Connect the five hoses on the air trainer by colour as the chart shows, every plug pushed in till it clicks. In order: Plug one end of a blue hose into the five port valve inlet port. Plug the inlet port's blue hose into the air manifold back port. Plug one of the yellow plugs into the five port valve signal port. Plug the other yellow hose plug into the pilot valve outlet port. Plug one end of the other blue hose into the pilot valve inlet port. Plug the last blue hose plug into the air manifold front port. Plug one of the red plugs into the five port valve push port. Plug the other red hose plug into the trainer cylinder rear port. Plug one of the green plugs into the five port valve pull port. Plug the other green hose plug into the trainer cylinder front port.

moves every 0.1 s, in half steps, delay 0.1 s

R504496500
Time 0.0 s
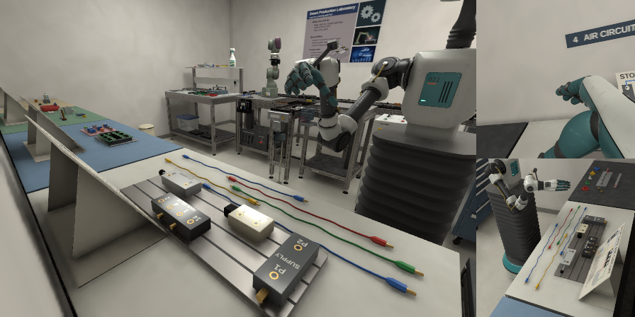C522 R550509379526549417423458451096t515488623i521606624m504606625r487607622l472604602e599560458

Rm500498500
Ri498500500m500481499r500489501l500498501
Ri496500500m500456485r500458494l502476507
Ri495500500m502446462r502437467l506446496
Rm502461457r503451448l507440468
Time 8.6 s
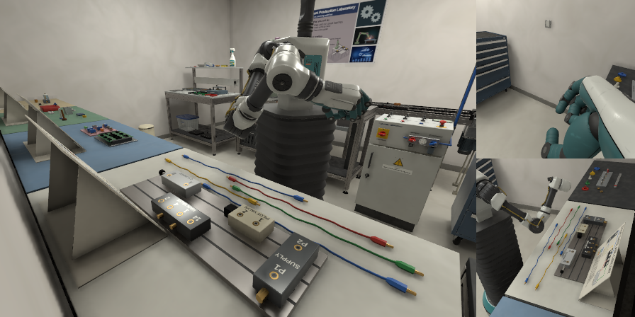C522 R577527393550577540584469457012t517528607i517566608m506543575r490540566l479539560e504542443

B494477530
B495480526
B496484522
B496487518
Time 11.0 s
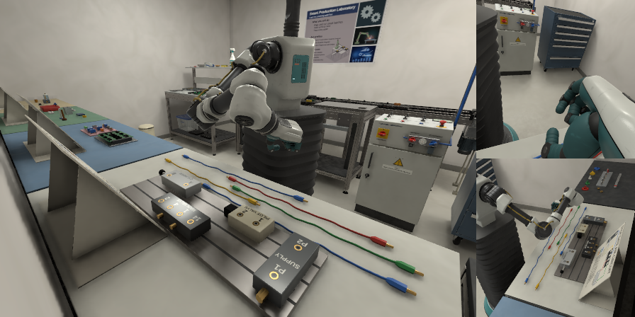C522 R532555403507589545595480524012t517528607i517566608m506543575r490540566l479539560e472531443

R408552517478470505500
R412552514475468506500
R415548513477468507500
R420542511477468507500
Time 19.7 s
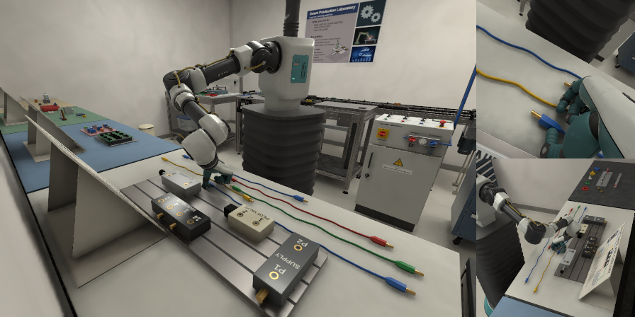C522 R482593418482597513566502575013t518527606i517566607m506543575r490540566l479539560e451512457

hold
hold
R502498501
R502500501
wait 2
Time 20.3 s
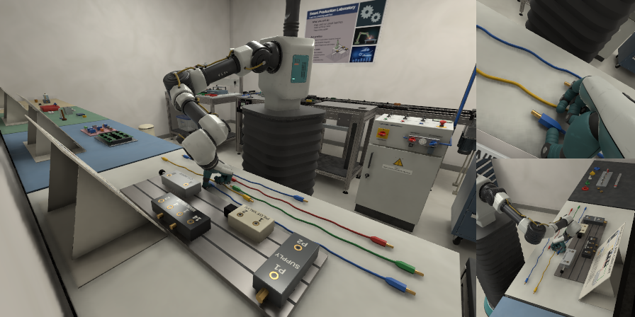C522 R482593418482597513566502575013t517527607i517566607m506543575r490540566l479539560e451513457

Ri500500501
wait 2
Rt500501499i500499500
R502500501501502498500t501508497i501493497m500500498r500500499l500500499
R500498500503504499500t500502499i500498499m500500499r499500500l500499500
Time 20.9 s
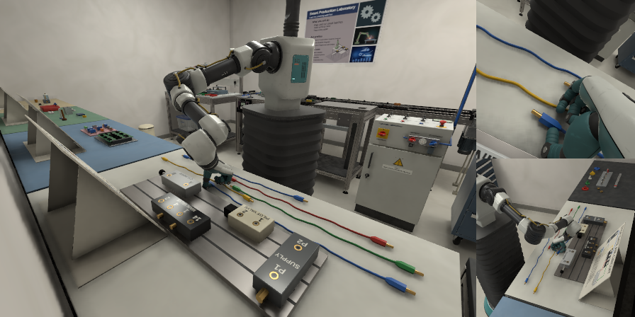C522 R482594418483598514566501575009t518530606i518565607m506543574r490540566l479539559e451513457

R500498500503506497500t500508497i501493497m500500498r500500498l500500498
R500498500503504497500t500498501i500500501m500500501r500500501l500500501
Rt501504499i501495499m500500499r500500499l500500499
Rt500496502i499503502m500500502r500500501l500500501
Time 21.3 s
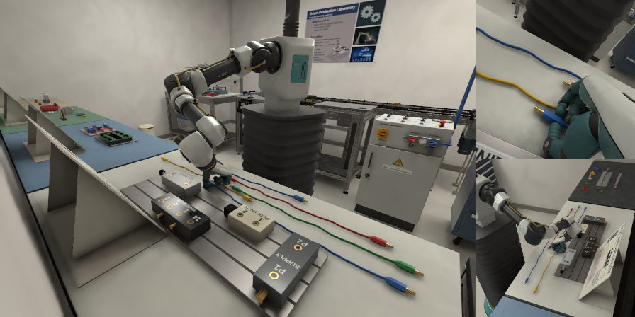C522 R481594418485597516568498573004t518533605i518561606m506543573r490540565l478539559e452515457

R502498501i499503502
Rt499496502i499504503
Rt499499501
hold
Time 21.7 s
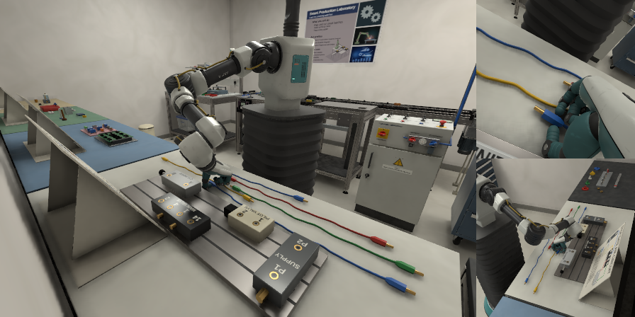C522 R481594418485597516568498573008t517530607i518563608m506543575r490540566l478539560e452515457

Ri499502501
hold
Rt500504499i500497500
Rt501505500i501495500
Ri501495500
Rt500501500
Rt500501498i500497498m500500499
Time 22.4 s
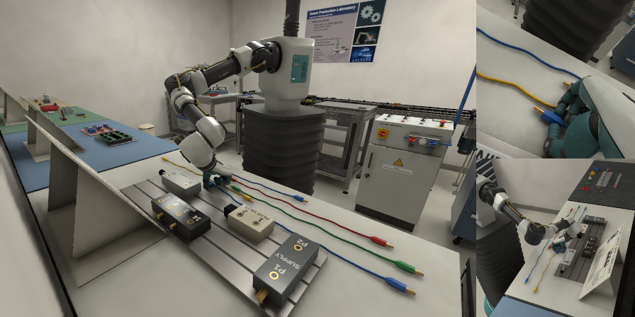C522 R482594418485597516568498573003t518534607i518560609m506543575r490540566l478539560e452515457

R500500500t500504497i501494496m500500497r500500497l501500498
Rt500506497i501493496
Rt501505498m500500497r500500497l501500497
Rt500502499i500496499m500500497r500500497
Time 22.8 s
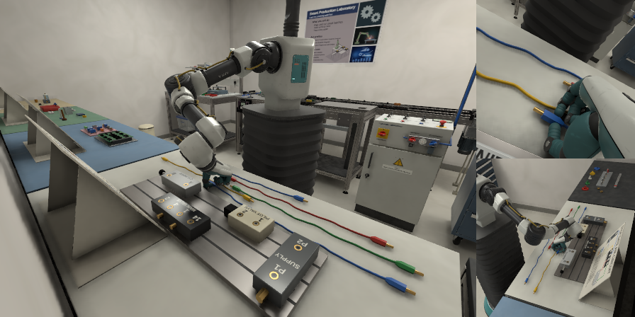C522 R482594418485597516568498573002t517534606i518559607m506543572r490540563l479539558e452515457

Rm500500497l500500498
Rt500503499m500500497r500501498l500501498
hold
R502494501500498500500i501496499m500501500r500501500
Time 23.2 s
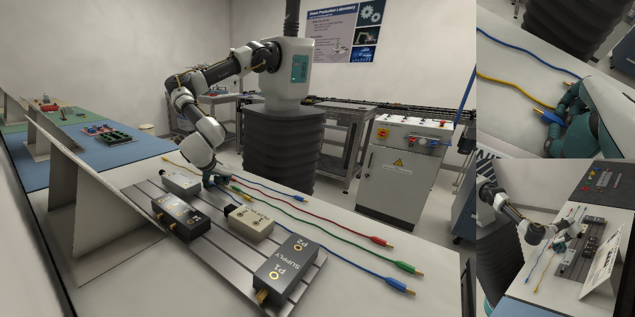C522 R482594418485597516568498573002t517534606i518559607m506543568r490541560l479540555e452515457

R502480501503488499500m500500502r500500501l500500501
R506462496503480499500r500500502l500499502
R520446485499482506500t500504498i500496498m500500502
R532436477492492516500t501505498i501495498
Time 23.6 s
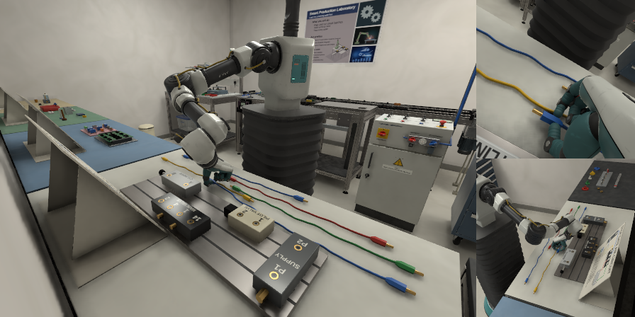C522 R483588417483597516561498579001t517534606i519558608m506543570r490541562l478539556e452514456

R542436471487508523500
R546444468482520525500t501506498i501494497
R543454469480526524500t501507497i501493496
R536460470481528522500
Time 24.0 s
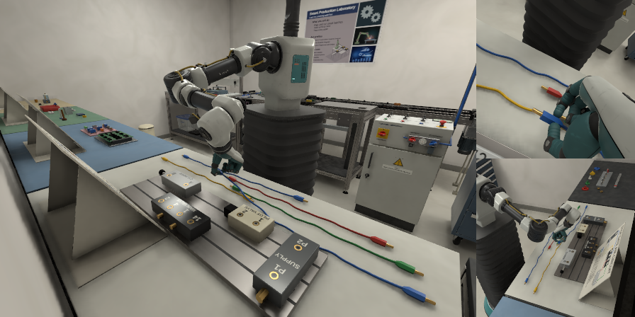C522 R490577410468594508567517572001t518534606i519558608m506544570r490541562l478539556e453512453

R526468472480530519500t500509496i501492496m500500499r500500499l500501499
R518476471478530519500
R510482469478530519500t501510495i502491495
R508486468479532517500
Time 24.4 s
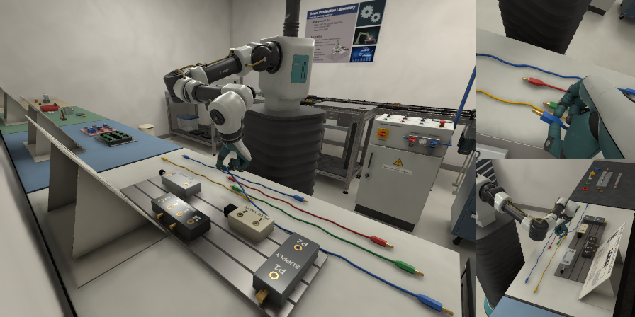C522 R493572404456590503577536553001t517535606i519558608m506544569r490541561l478540556e454511451

R504490467478532514500t501511495i502489494m500500499
R502492466479532512500
R498492466477532511500t501512494i501488493r500500499l501500499
R497494463477532511500
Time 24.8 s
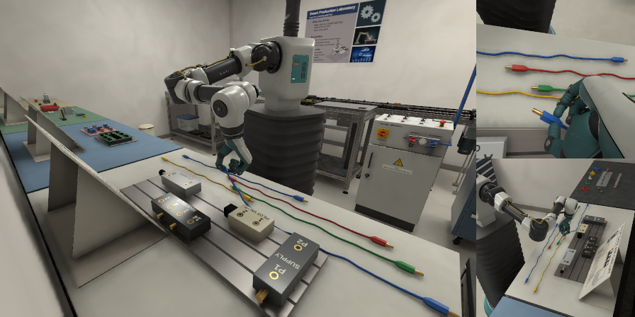C522 R493570397449586501582549529001t517535607i518558608m506544569r490541561l478540555e454512451

R493494464476532513500t502513493i503487492m500500499
R493496464475532511500t502514492i503486491m500500498r499501499l500500499
R491494463473532510500r499501498
R489494462474530508500t502515491m500501498l500501499
